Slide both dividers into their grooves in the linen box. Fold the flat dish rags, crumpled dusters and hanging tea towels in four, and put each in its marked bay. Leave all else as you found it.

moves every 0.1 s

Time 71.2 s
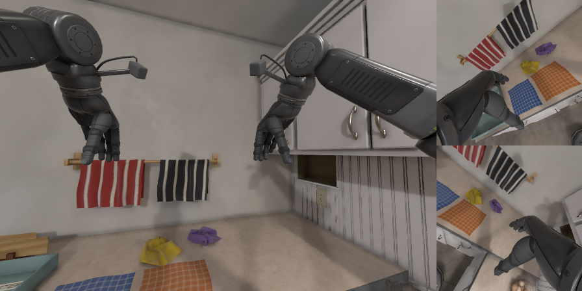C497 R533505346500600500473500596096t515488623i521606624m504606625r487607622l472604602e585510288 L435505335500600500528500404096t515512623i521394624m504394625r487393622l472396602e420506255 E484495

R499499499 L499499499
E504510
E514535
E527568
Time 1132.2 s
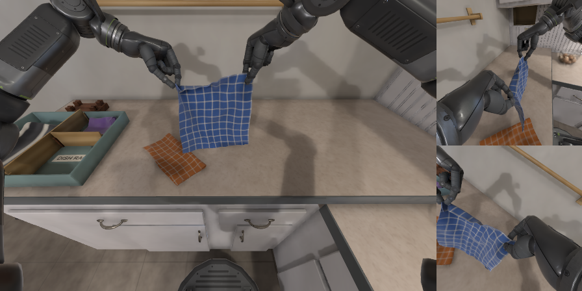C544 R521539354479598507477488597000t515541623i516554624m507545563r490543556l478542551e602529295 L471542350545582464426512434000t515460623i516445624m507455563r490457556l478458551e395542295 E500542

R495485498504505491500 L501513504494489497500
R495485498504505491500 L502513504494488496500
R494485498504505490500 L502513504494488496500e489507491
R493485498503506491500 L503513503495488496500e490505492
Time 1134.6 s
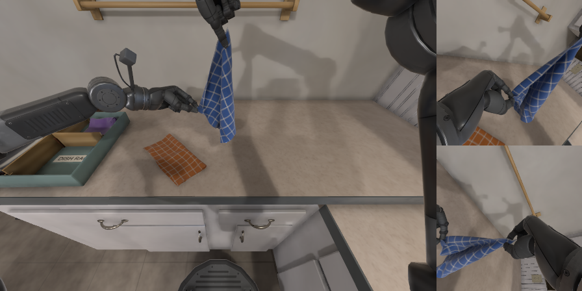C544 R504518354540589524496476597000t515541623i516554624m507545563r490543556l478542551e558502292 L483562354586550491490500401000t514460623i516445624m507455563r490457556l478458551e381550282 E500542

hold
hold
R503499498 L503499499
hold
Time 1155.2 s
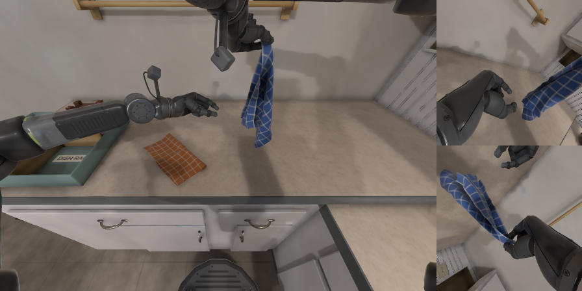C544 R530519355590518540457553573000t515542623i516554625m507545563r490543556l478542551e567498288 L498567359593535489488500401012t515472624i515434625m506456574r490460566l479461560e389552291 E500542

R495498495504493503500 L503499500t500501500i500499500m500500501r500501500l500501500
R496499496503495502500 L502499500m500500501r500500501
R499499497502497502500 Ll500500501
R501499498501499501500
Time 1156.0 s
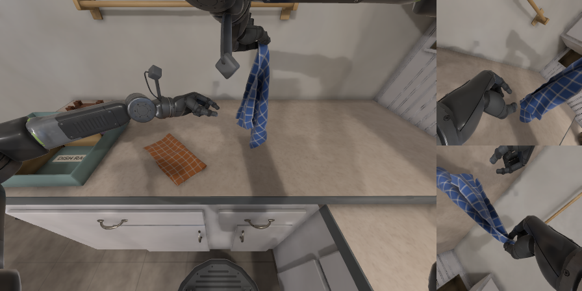C544 R527519354585519548449547572000t515542623i516554625m507545563r490543556l478542551e570498287 L498567359593535488487500401013t515473624i516434625m506456574r490460566l478461559e389553292 E500542

hold
hold
hold
hold
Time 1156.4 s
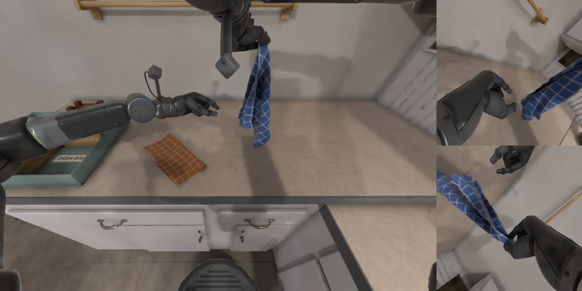C544 R527519354585519548449547572000t515542623i516554625m507545563r490543556l478542551e570498287 L498567359593535488487500401013t515473624i516434625m506456574r490460566l478461559e389553292 E500542

hold
hold
hold
hold
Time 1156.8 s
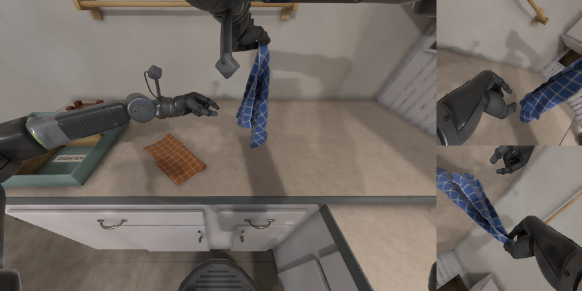C544 R527519354585519548449547572000t515542623i516554625m507545563r490543556l478542551e570498287 L498567359593535488487500401013t515473624i516434625m506456574r490460566l478461559e389553292 E500542

hold
hold
hold
hold
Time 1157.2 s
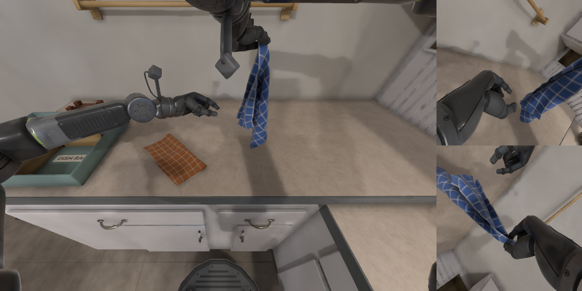C544 R527519354585519548449547572000t515542623i516554625m507545563r490543556l478542551e570498287 L498567359593535488487500401013t515473624i516434625m506456574r490460566l478461559e389553292 E500542

hold
hold
hold
hold
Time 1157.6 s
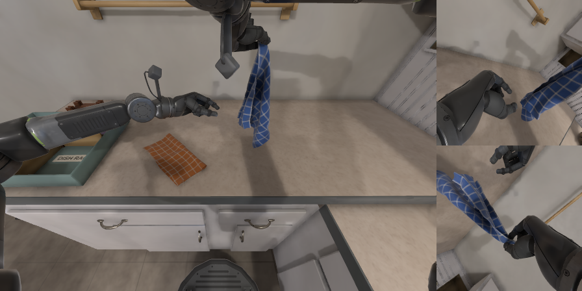C544 R527519354585519548449547572000t515542623i516554625m507545563r490543556l478542551e570498287 L498567359593535488487500401013t515473624i516434625m506456574r490460566l478461559e389553292 E500542

hold
hold
hold
hold
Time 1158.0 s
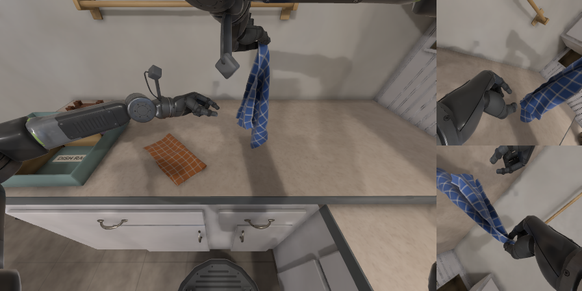C544 R527519354585519548449547572000t515542623i516554625m507545563r490543556l478542551e570498287 L498567359593535488487500401013t515473624i516434625m506456574r490460566l478461559e389553292 E500542

hold
hold
L503499499t500499500i500501500
L506499498500500499500i499500500
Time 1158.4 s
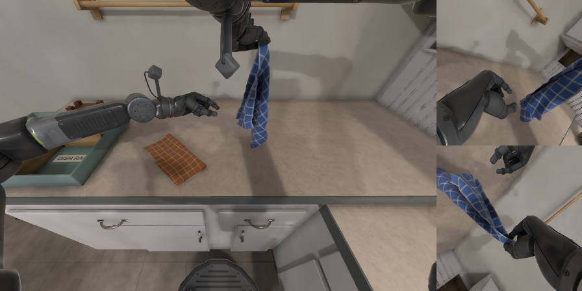C544 R527519354585519548449547572000t515542623i516554625m507545563r490543556l478542551e570498287 L498567359593535488487500401013t515473624i516434625m506456574r490460566l478461559e389553292 E500542

R501499499 L509499498500499499500t500495499i500504499m500500499r500500499
L511499498t500498500i500501500m500501500r499500500
L513499498t500496499i500504499m500500499r500500499
L514500498500499500500t500501501i500500501m500500501r500500501e507489505
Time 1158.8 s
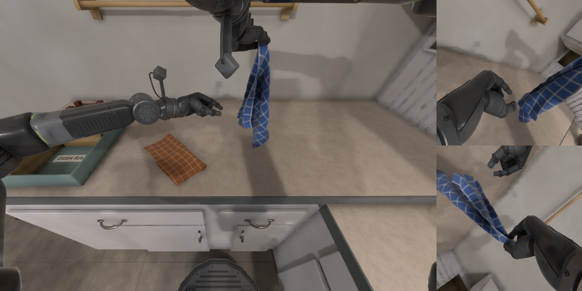C544 R527519354586519548449547572000t515542623i516554625m507545563r490543556l478542551e570498287 L502567359593534489488500401008t515470624i516436625m506457574r490460566l478461559e391550294 E500542

L514500498500498499500t500499500i500502500m500499500r501500500e509493506
L514500498t501494498i501507498m500500498r500500498l501500498e507500506
L514500497500499499500t500499500i500502500m500499500r499500500l501500500e508505507
L514501498500499499500t500496499i500505499m500500499r499500499l500500499e507510507
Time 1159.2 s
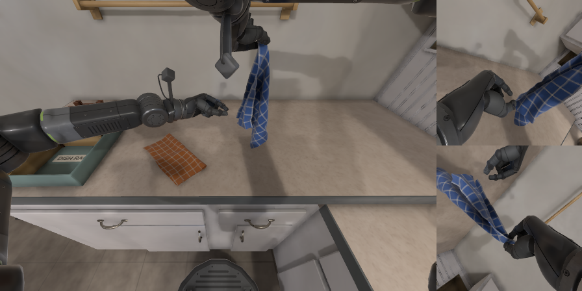C544 R527519354585519548449547572000t515542623i516554625m507545563r490543556l478542551e570498287 L506567359594533490490500401003t516467623i516440624m506456573r490460565l479461559e394549296 E500542

L513498499t499503501i499497501m500500502r500500501l500500501
L513501499500498499500
L513501499m500500501
L513501500500498499500t500501501
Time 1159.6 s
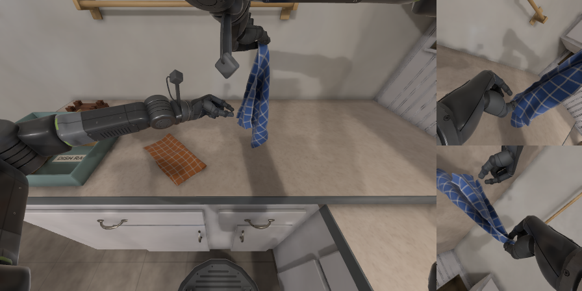C544 R527519354585519548449547572000t515542623i516554625m507545563r490543556l478542551e570498287 L512568359594532492492500400006t515468624i515439625m506456575r490460566l479461559e397555298 E500542

L514499501500499499500
L514500501500499499500
L513500501
L513500501
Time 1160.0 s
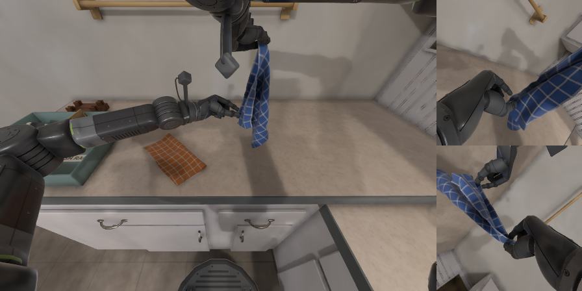C544 R527519354585519548449547572000t515542623i516554625m507545563r490543556l478542551e570498287 L517568360595531493493500400006t515469625i515439625m506456574r490460566l479461559e401559301 E500542

L512500502
L512500502
L509499502
L507499501
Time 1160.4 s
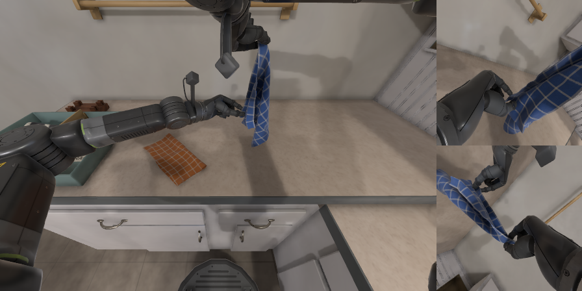C544 R527519354585519548449547572000t515542623i516554625m507545563r490543556l478542551e570498287 L521569361595531493493500400006t515469625i515439625m506456574r490460566l479461559e404560303 E500542

hold
hold
hold
L501499499
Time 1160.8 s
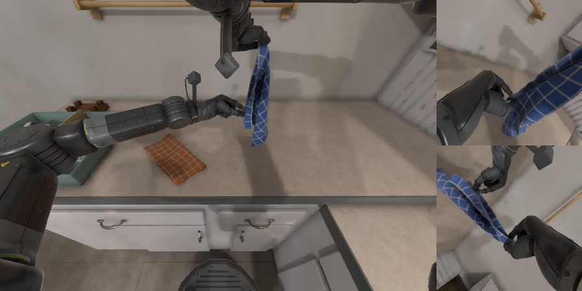C544 R527519354585519548449547572000t515542623i516554625m507545563r490543556l478542551e570498287 L521569361595531493493500400006t515469625i515439625m506456574r490460566l479461559e405560304 E500542

hold
hold
hold
hold
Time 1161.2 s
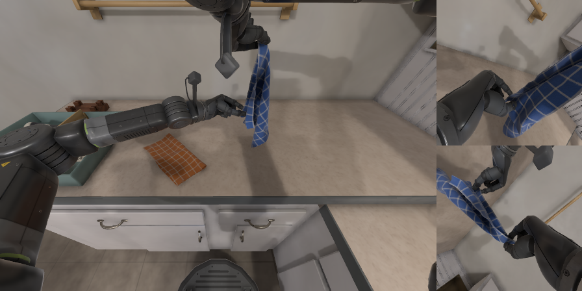C544 R527519354585519548449547572000t515542623i516554625m507545563r490543556l478542551e570498287 L522569361595531493493500400006t515469625i515439625m506456574r490460566l479461559e405561304 E500542

hold
hold
hold
hold
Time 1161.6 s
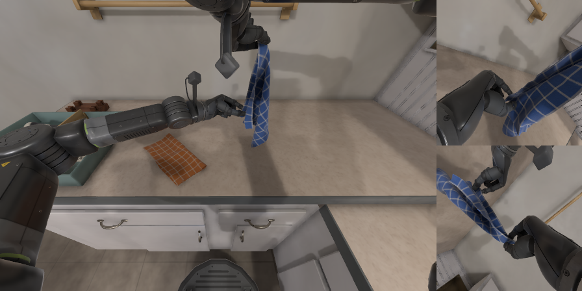C544 R527519354585519548449547572000t515542623i516554625m507545563r490543556l478542551e570498287 L522569361595531493493500400006t515469625i515439625m506456574r490460566l479461559e405561304 E500542

hold
hold
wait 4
Li500499500
L502499499500502500500
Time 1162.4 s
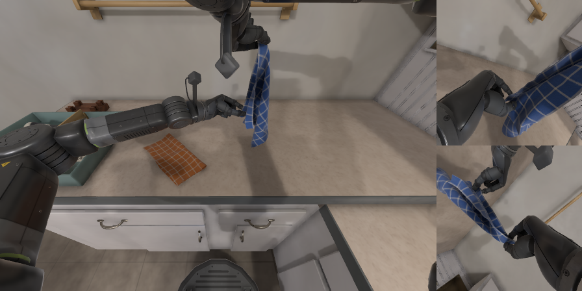C544 R527519354585519548449547572000t515542623i516554625m507545563r490543556l478542551e570498287 L522569361595531493493500400006t515469625i515438625m506456574r490460566l479461559e405561304 E500542

L503499500500504500500t500501500i500498500
L505499501500505500500e506474503
L505499501500506500500e506470502
L505499501500506501500e508470502
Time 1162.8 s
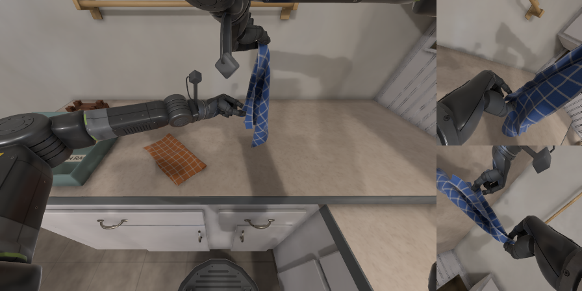C544 R527519354586519548449547572000t515542623i516554625m507545563r490543556l478542551e570498287 L523569361594531487487500401008t515470625i516437625m506456574r490460566l479461559e407553304 E500542

L505498503500505501500
L507498504500507500500
L507498503500509500500
L505500502500508500500
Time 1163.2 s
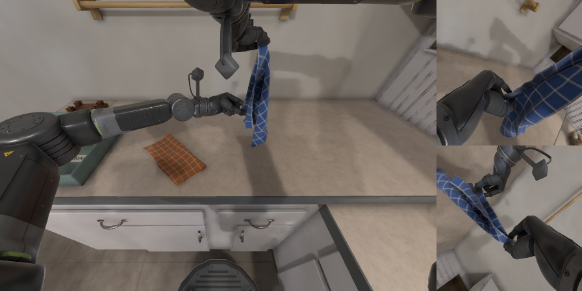C544 R527519354585519548449547572000t515542623i516554625m507545563r490543556l478542551e570498287 L525569363593531479478499403008t515470625i516437625m506456574r490460566l479461559e410557306 E500542

L503498501500506500500
L503498499
hold
hold
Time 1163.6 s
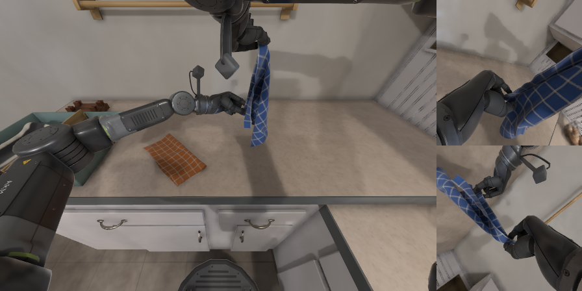C544 R527519354585519548449547572000t515542623i516554625m507545563r490543556l478542551e570498287 L526569363591531474473499404008t515470625i516437625m506456574r490460566l479461559e412562307 E500542

hold
hold
hold
hold
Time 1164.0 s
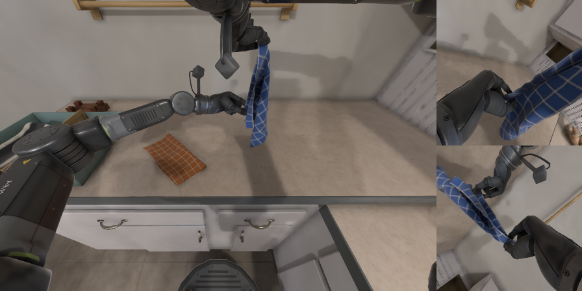C544 R527519354585519548449547572000t515542623i516554625m507545563r490543556l478542551e570498287 L526569363591531474473499404008t515470625i516437625m506456574r490460566l479461559e412562307 E500542

hold
hold
hold
L500499499
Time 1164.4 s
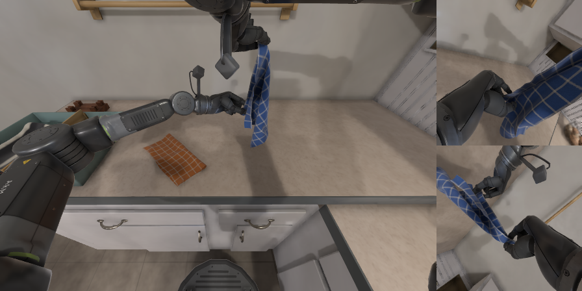C544 R527519354585519548449547572000t515542623i516554625m507545563r490543556l478542551e570498287 L526569363591531474473499404008t515470625i516437625m506456574r490460566l479461559e412562307 E500542

hold
hold
hold
hold
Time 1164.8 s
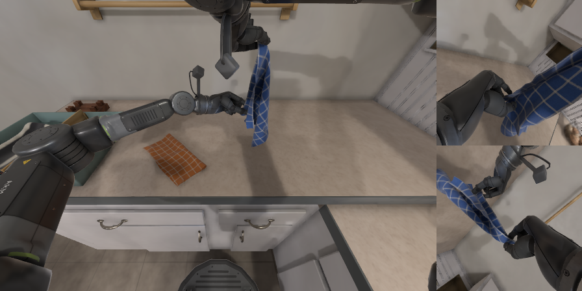C544 R527519354585519548449547572000t515542623i516554625m507545563r490543556l478542551e570498287 L526569363591531474473499404008t515470625i516437625m506456574r490460566l479461559e412562307 E500542

hold
Lt501497499
Lt501492498i501505499m500500499r500500499l500500499
L500499499t500497500i500503500m500501500r500500501l500500501
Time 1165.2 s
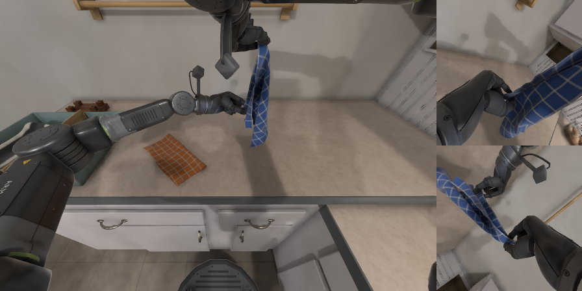C544 R527519354585519548449547572000t515542623i516554625m507545563r490543556l478542551e570498287 L526569363591531474473499404005t515467624i516438625m506456574r490460566l479461559e412563307 E500542

Lt500497499i500503499m500500499r500500499l501500500
L499499499t501492498i501507498m500500497r500499498l501500498
Lt501485495i502514495m500500497r500500497
Lm500500497r500500497
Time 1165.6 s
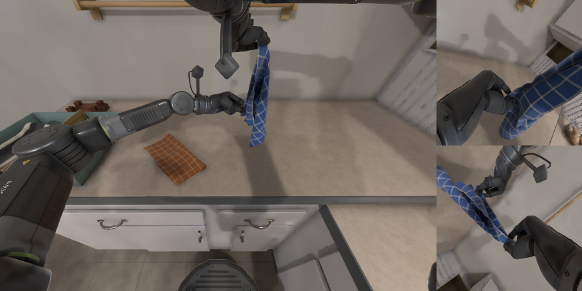C544 R527519354585519548449547572000t515542623i516554625m507545563r490543556l478542551e570498287 L525569363591531474473499404000t516459622i517445623m506456571r490460564l479461557e411563307 E500542

Lm500500497r500500497l500500497
L500498499t501490497m500500497r500500497
Lm500500497r500500497
Li502510496m500500497r500500497l501499498
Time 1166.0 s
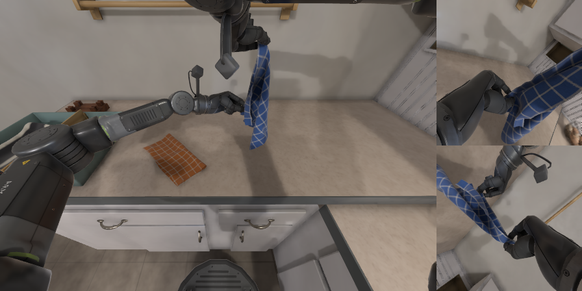C544 R527519354585519548449547572000t515542623i516554625m507545563r490543556l478542551e570498287 L525569364591531474473499404000t516458622i516445623m507456568r490460560l479461555e411563307 E500542

Lt501490496i502511496m500500497l501499498
Lm500500497r500499497l500499498
Lm500500497l500499498
Lt501489496
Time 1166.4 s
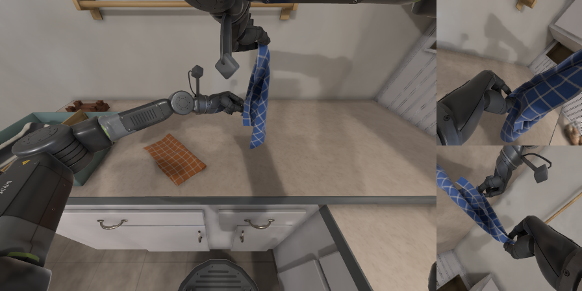C544 R527519354585519548449547572000t515542623i516554625m507545563r490543556l478542551e570498287 L525569364591531474473499404000t516459623i517446623m507456564r491459557l479459552e411563307 E500542

L500499499m500499498r499499499l500499499
Li502511496
Lt501488496r499499499
Lr500499499
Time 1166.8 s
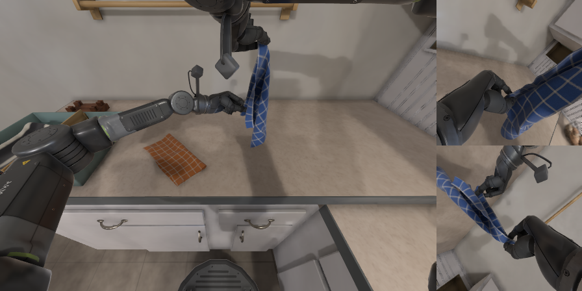C544 R527519354585519548449547572000t515542623i516554625m507545563r490543556l478542551e570498287 L525569364591531474473499404000t516459623i517445624m507455563r490458556l478458551e411563307 E500542

Li502512495r500498499
Lt501487495i502513495
hold
hold
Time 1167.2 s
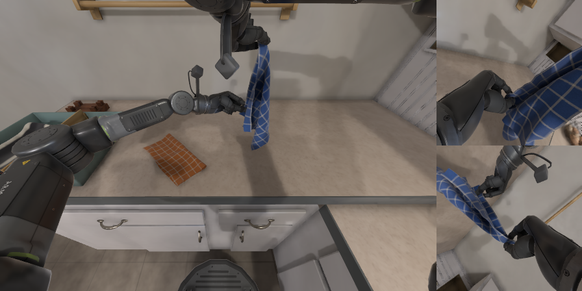C544 R527519354585519548449547572000t515542623i516554625m507545563r490543556l478542551e570498287 L525569364591531474473499404000t516459623i518446624m507455563r490457556l478458551e411563307 E500542

hold
hold
hold
hold
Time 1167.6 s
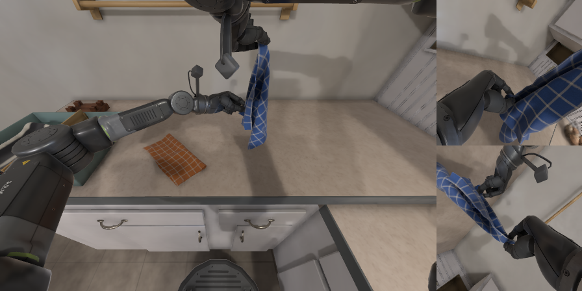C544 R527519354585519548449547572000t515542623i516554625m507545563r490543556l478542551e570498287 L525569364591531474473499404000t515459623i518446624m507455563r490457556l478458551e411563307 E500542

Li501513495
hold
hold
Lt502485494
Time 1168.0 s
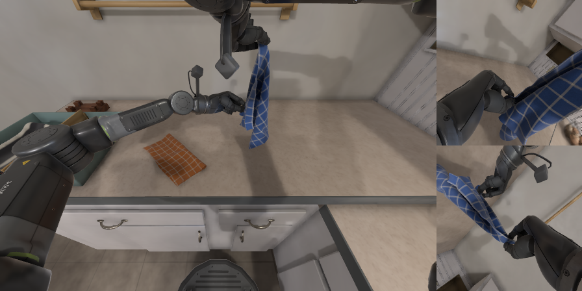C544 R527519354585519548449547572000t515542623i516554625m507545563r490543556l478542551e570498287 L525569364591531474473499404000t515460624i518447624m507455563r490457556l478458551e411563307 E500542

hold
hold
hold
hold
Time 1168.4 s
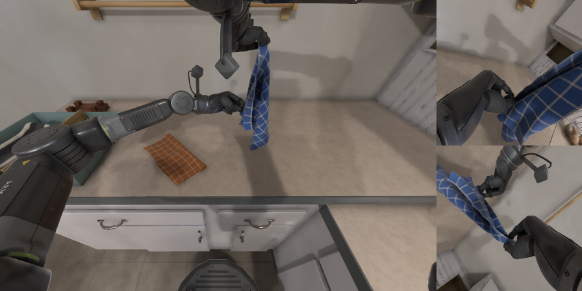C544 R527519354585519548449547572000t515542623i516554625m507545563r490543556l478542551e570498287 L525569364591531474473499404000t515460624i518446624m507455563r490457556l478458551e411563307 E500542

R501499498501498500500 L498498499501501501500
R502499497502496501500 L496496499501501502500
R503499495502493502500 L493495499502502504500
R503499494503491503500 L492493499502503506500
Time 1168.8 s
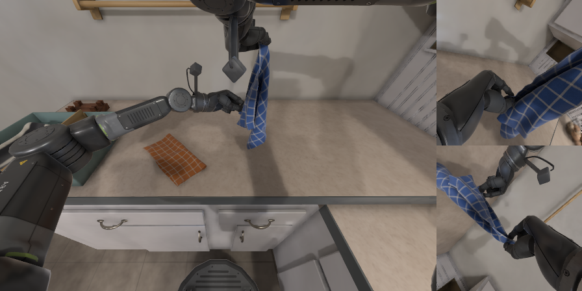C544 R528519353582519554444545569000t515542623i516554625m507545563r490543556l478542551e573498286 L523568364590535473471500404000t515460624i518447624m507455563r490457556l478458551e411562307 E500542

R503499493503489503500 L490492499502503507500
R504499493503489504500 L490492499503503507500
R504499492503489504500 L489492499503504507500
R504499492503489504500 L490492499503504507500
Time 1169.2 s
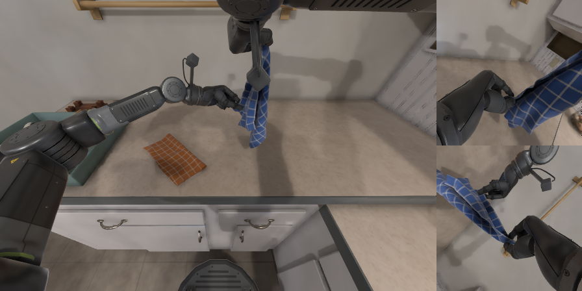C544 R528519351572520566432539562000t515542623i516554625m507545563r490543556l478542551e583500285 L519565364585544470466500406000t515460623i518447624m507455563r490457556l478458551e410560306 E500542

R504499492503488503500 L490491499503504507500
R503499492503488503500 L490491499503503508500
R503500491502488503500 L490491499503503508500
R503500491502489504500e524508491 L490491499503503508500
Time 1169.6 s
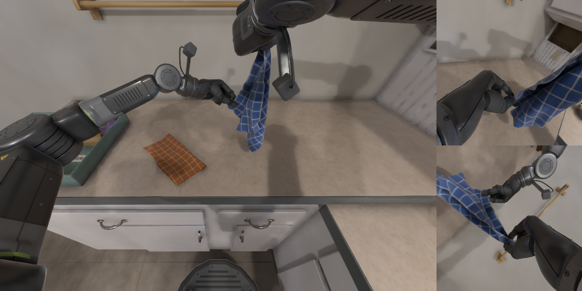C544 R529519349560520578421534551000t515542623i516554625m507545563r490543556l478542551e592503282 L514563364579553468462500407000t515460623i518446624m507455563r490457556l478458551e409556306 E500542

R503500491501489504500 L491492499503504507500
R502499491501488504500 L491491499504504508500
R502500491501488504500 L492491498504504508500
R502500490501488504500 L492490498504503508500
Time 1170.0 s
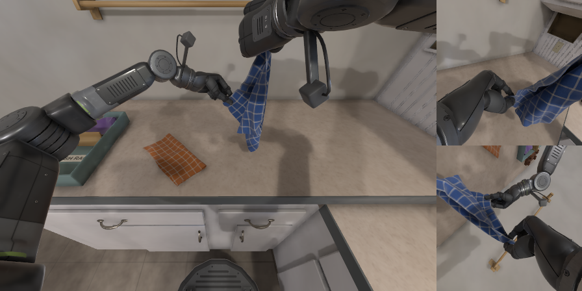C544 R529520346546522586413529539000t515542623i516554625m507545563r490543556l478542551e602507279 L511560364571563467458501409000t515459623i518446624m507455563r490457556l478458551e410552306 E500542

R502502490500489503500 L493490497504504507500
R502502489500488503500 L493490497504504508500
R502503489500488503500 L493490497504504508500
R502503488500488504500 L493490497504503508500
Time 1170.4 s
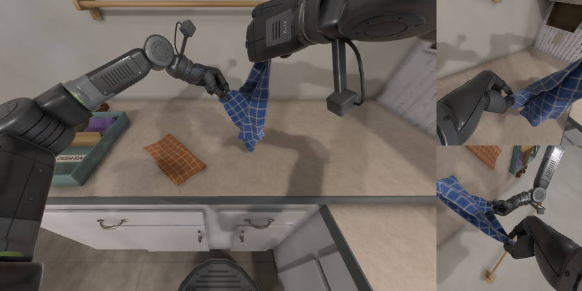C544 R529521342530523592406525524000t515542623i516554625m507545563r490543556l478542551e610513276 L508557363562571467453501412000t515459623i518446624m507455563r490457556l478458551e410547306 E500542

R502504488500488503500 L493490496504503508500
R502504488500488503500 L493490495504503508500
R501504488501488503500 L493490495505504508500e502486498
R501505488500488504500 L493490495505504508500e501486497
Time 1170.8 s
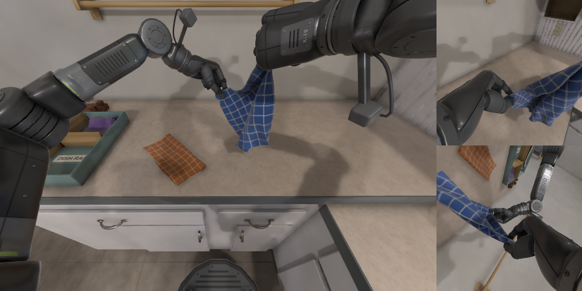C544 R529523338514524596403521509000t515542623i516554625m507545563r490543556l478542551e617520273 L504554362553579469449501414000t515459623i518446624m507455563r490457556l478458551e411542305 E500542

R502505488500488503500 L493490495505504508500e502485497
R502506487500488503500 L493491495504503508500
R502507487500488503500e516518486 L493492495504503507500
R501505488500488503500 L494491494505503507500
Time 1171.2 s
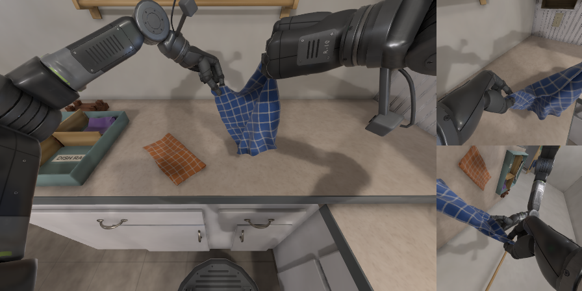C544 R530525334500524597402517495000t515542623i516554625m507545563r490543556l478542551e624527268 L502551360544585472446500416000t515459623i518446624m507455563r490457556l478458551e412537304 E500542

R501506488500488503500 L493493494506504508500
R501508488500488503500 L493495494505504508500
R501508488500488503500 L493495494505503508500
R501508488499487502500 L494494494505503508500
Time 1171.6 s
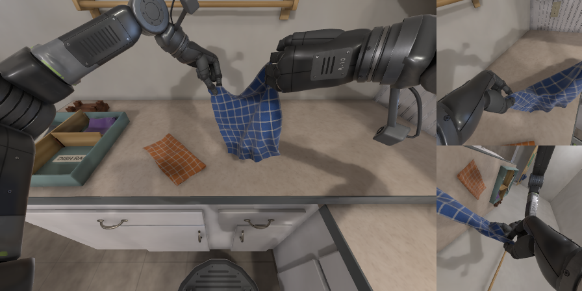C544 R530529330481524595403513478000t515542623i516554625m507545563r490543556l478542551e629535263 L499550359533592477442500419000t515459623i518447624m507455563r490457556l478458551e412533304 E500542

R500508488499488502500 L493495493506503507500
R499509488499488503500 L493495492506504507500
R499510488499488503500 L492495492506504507500
R498511487499488502500 L493495492506504508500
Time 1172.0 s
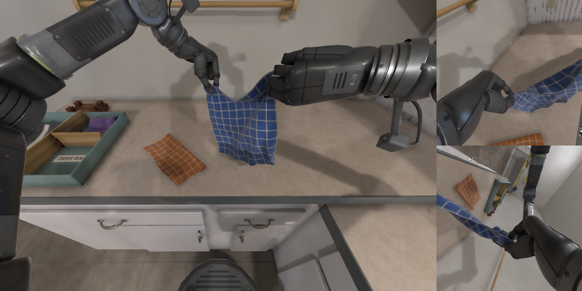C544 R529533325465524591408509462000t515542623i516554624m507545563r490543556l478542551e632541260 L496548356522596483438500422000t516459623i518447624m507455563r490457556l478458551e411530302 E500542

R498512487499488502500 L493496492506503508500
R498513487499487502500 L493496491506503507500
R498513488499487502500 L493497490506503507500
R497513488499488502500 L493497490506504507500
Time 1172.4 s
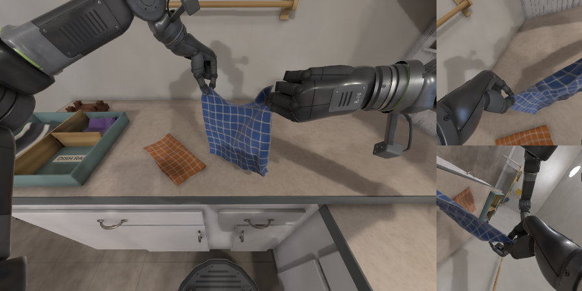C544 R528538320450524583415506447000t515542623i516554624m507545563r490543556l478542551e634547257 L493547354512599490435500424000t516459623i518446624m507455563r490457556l478458551e410528300 E500542

R496514488498488502500 L494497490507504508500
R497515488498488502500 L493498491507504508500
R497514488498488502500 L494497491506503507500
R497513489499489502500 L494498491506503506500
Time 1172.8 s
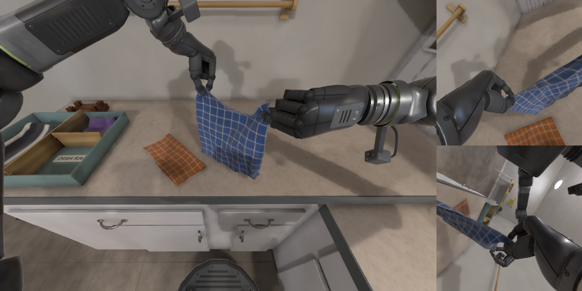C544 R527544316437524574424502435000t515542623i516554624m507545563r490543556l478542551e635552256 L491547351502600498431500428000t516459623i518446624m507455563r490457556l478458551e409525299 E500542

R497510491499491502500 L495498492505502505500
R497508493499494501500 L495499494504502504500
R498504496499496500500 L497499496
hold
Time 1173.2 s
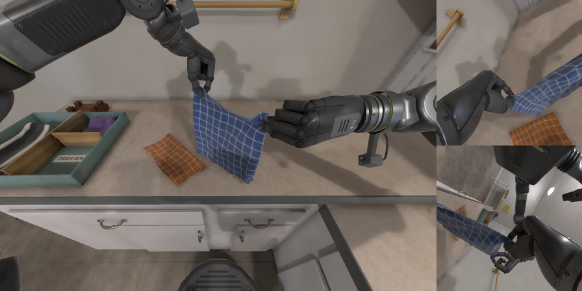C544 R526547313431524568430500429000t515542623i516554624m507545563r490543556l478542551e635554256 L490547349497600503429500429000t516460623i518446624m507455563r490457556l478458551e407524297 E500542

R499499499
hold
hold
hold
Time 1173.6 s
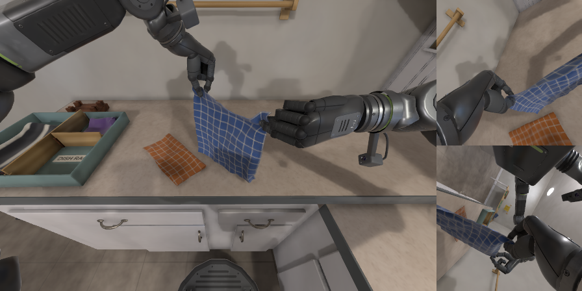C544 R526547313431524568430500429000t515542623i516554624m507545563r490543556l478542551e635554256 L490547349497600503429500429000t516460624i518446625m507455563r490457556l478458551e407524297 E500542

hold
hold
hold
R497500500 L498499500
